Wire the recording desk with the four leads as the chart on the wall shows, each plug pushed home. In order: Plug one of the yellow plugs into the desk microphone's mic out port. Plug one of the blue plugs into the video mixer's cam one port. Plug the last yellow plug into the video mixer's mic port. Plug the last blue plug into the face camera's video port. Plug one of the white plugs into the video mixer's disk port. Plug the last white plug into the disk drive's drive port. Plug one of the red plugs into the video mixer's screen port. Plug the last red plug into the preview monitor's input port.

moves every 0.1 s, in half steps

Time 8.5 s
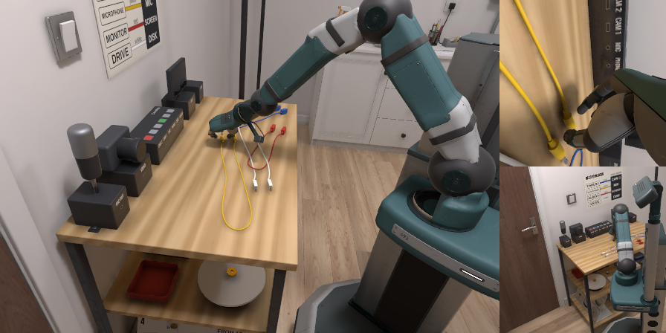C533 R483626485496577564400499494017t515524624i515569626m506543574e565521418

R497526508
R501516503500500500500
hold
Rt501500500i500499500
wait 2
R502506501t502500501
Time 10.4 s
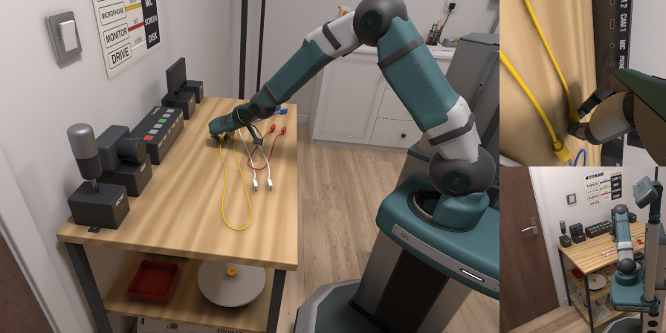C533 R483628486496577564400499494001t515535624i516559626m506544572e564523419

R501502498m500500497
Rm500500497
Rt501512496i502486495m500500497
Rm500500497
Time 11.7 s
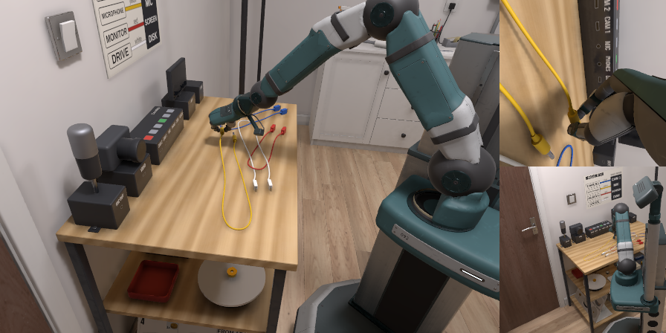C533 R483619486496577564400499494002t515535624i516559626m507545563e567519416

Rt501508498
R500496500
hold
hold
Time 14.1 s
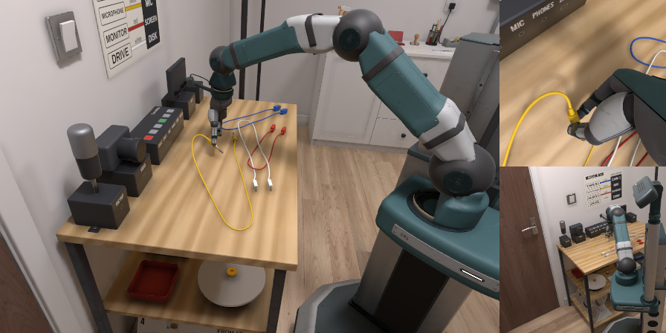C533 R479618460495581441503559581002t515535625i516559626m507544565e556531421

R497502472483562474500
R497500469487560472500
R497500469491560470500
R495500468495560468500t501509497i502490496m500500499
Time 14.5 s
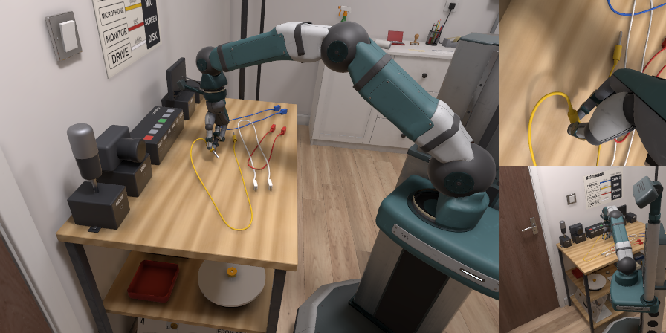C533 R478618454484578440549560564002t515535625i516559626m507544565e550537420

R495500468497558464500t501511497i502489496m500501498
R496500466501556462500t501512496i502488495
R496500466506554463500t501514496i502487496
R495500468509552461500t501515495i502485495m500500499
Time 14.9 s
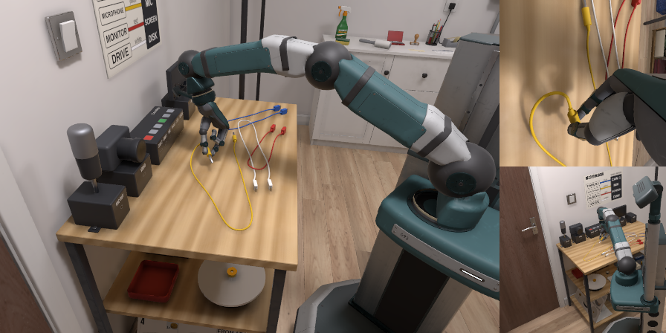C533 R477618447482584449584540537002t515535624i516559626m507545563e543547419

R494502469511548462500t502515495
R496516478510536471500
R497528486508522481500t502514496
R501534496504510491500t501512496i502487495
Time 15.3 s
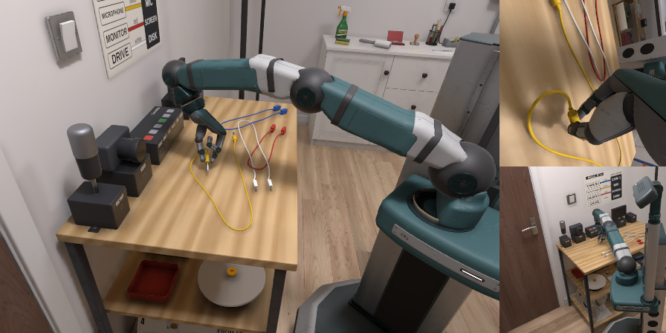C533 R476622443488590459596521518001t515535625i516558626m507545563e537560418

R501534498t501507498i502492497
R502520501t500503499i500497499
Rt500499500i500501500
Rt500497500i499503500
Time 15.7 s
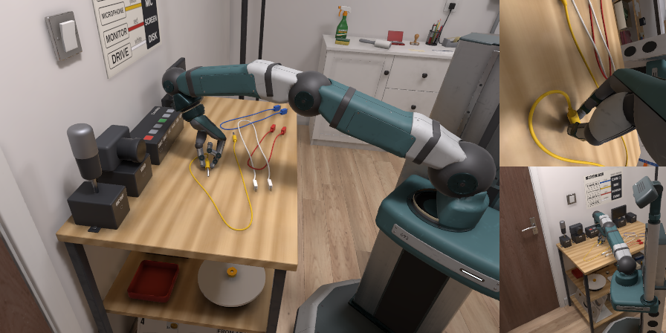C533 R476626443488590459596521517004t515534625i515560626m507545563e536562418

Rt500495500i499505500
Rt500489499i499511499m500498503
Rt501492500i500509500m500499504
Ri500505500m500499508
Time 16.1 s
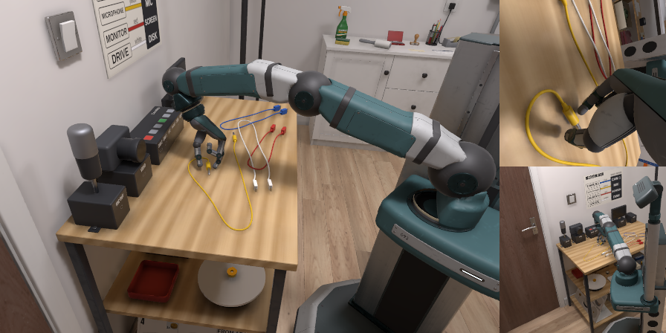C533 R476626443488590459596521517017t515525624i515569626m507544566e536562418

Rt500499500m500499507
Rm499500506
R500498500m499500502
R501486503m500500502
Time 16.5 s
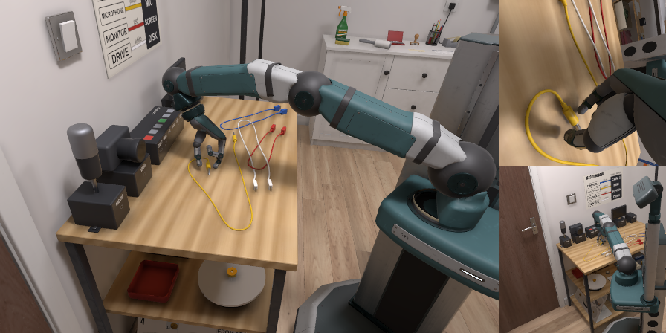C533 R476625443488590459596521517017t515525624i515570626m506543572e536562418

R501472506m500500502
R498456506503502507500
R494446506507502514500m500501501
R493440503508500520500
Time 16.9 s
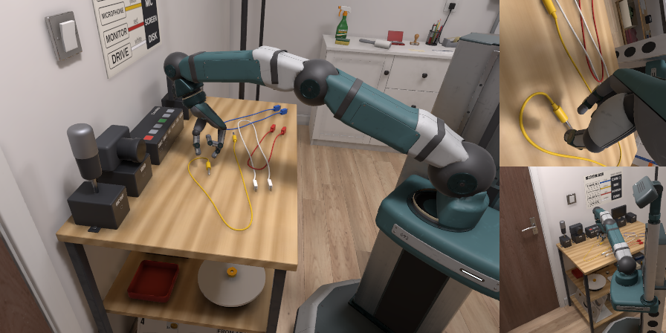C533 R475616444482591462595527518017t515525624i515570626m506543574e538555418

R492444502510498521500
R490456501509500518500
R493470500507500512500
R496486499503500507500
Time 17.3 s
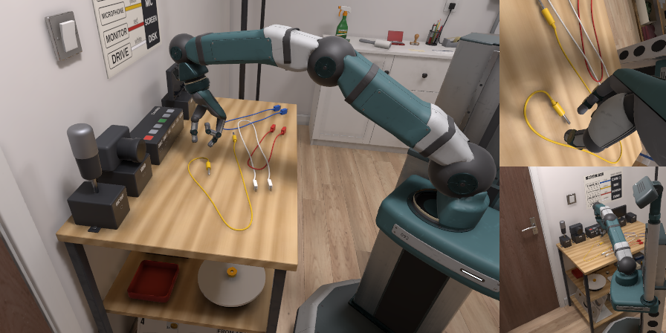C533 R473608445472590466591536520017t515525624i515570626m506544574e543543415

hold
R500498500
hold
R500500500500498500500
R503502499498490506500
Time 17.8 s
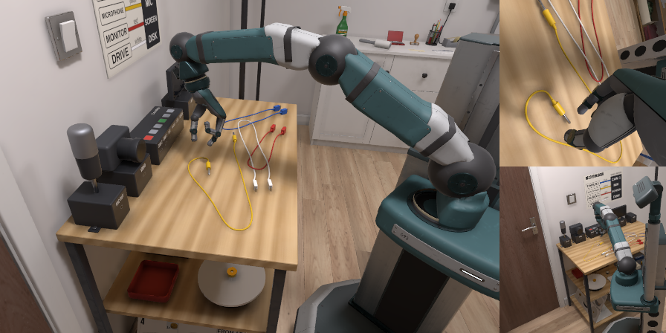C533 R473607445471590466591537520017t515525624i515570626m506544574e544542415

R504504501497478512500
R507504500495464518500
R507506500494452523500
R507506500497442527500
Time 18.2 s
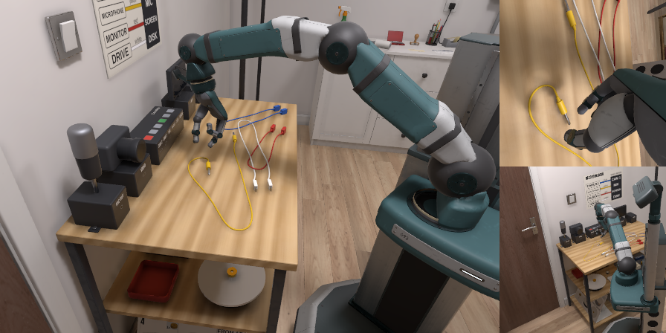C533 R474608444470585456578548540017t515525624i515570626m506544574e548535414

R510504499500436529500
R508504498503434528500
R507506497506432528500
R507506497509432526500
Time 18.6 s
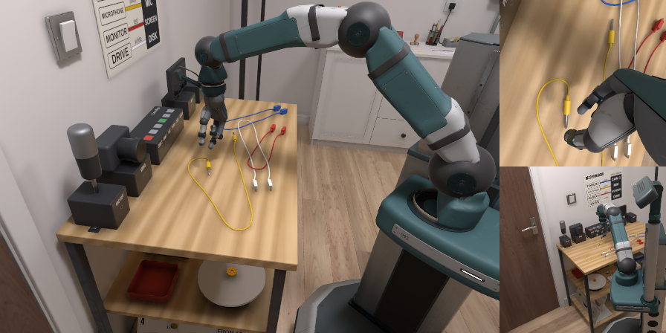C533 R476609444478580444539560570017t515525624i515570626m506544574e556526412

R508504496511432524500
R508504496514432522500
R508506496518432519500
R508504496519432518500
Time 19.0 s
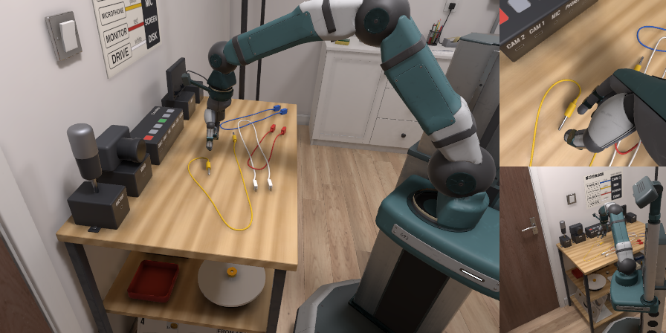C533 R478611443494583445490555583017t515525624i515570626m506544574e561520409

R506502494522432517500
R506504492526434515500
R508504491527434513500
R508504491530434513500
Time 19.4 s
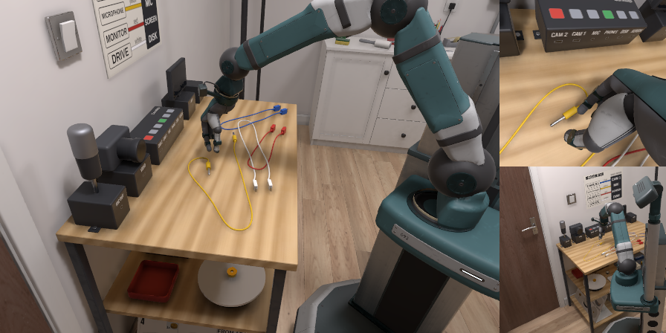C533 R480612442508592461444536575017t515525624i515570626m506544574e566516406

R508504491533436512500
R508504488534436511500
R509504487536438507500
R511506488539440507500
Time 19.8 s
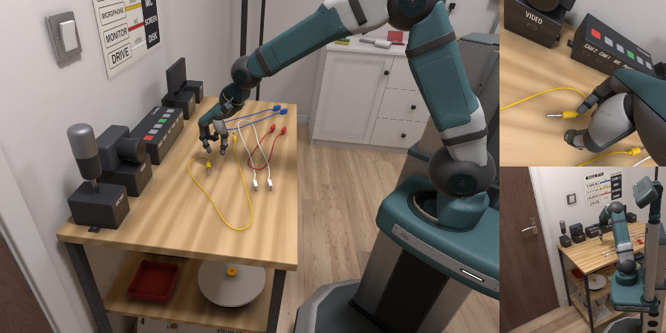C533 R482613441512599491413515546017t515525624i515570626m506544574e571512403

R509506489540440508500
R511506488543442507500
R511506488544444506500
R512506489543450504500
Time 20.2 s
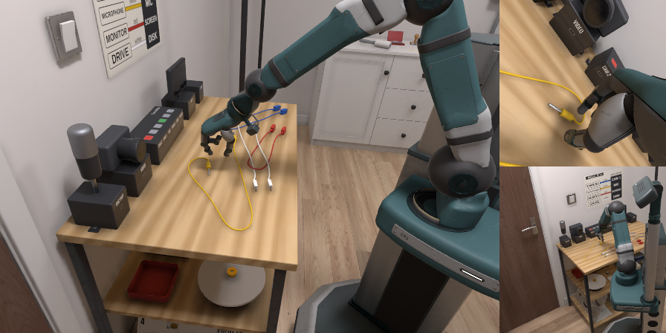C533 R484614440504597526400502508017t515525624i515570626m506544574e576509399

R511508491537460503500
R507506493527472503500
R503504495519480501500
R501502498510490499500
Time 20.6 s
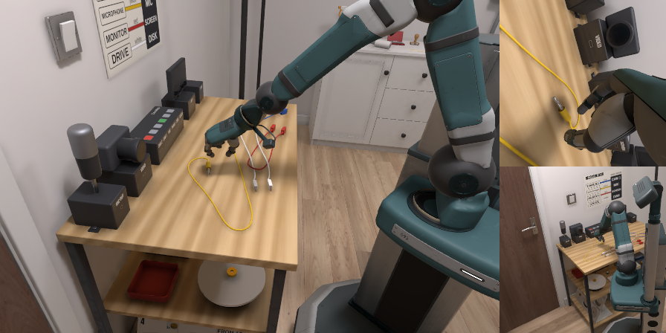C533 R485615439493589546401501485017t515525624i515570626m506544574e577508398

hold
R500500500
hold
R497500501
R488510504
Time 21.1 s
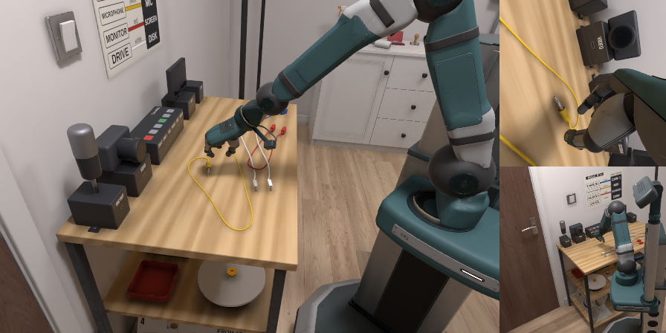C533 R485615440493588547401501483017t515525624i515570626m506544574e577508398

R476520508
R463530512
R459534514
R469536513502500501500
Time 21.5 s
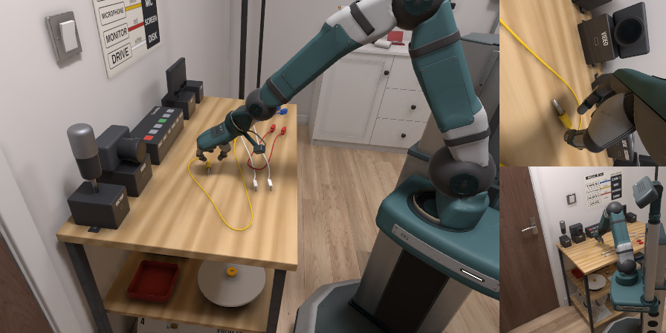C533 R478621442493588546401501483017t515525624i515570626m506544574e570512401

R482534512
R492530509
R497524505
R501514503
